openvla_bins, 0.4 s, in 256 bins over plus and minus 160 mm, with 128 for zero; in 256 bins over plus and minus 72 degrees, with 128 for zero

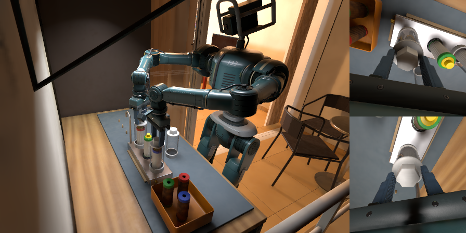R -168 15 1006, -5 90 44, -44 37 -82, 49. L -72 98 853, -6 90 44, -55 -40 73, 49. Base. Camera 671, 7 -89 -44

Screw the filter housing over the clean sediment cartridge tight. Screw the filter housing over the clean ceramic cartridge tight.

128 128 128 133 58 94 114 128 128 128 133 59 94 114 128 128 128
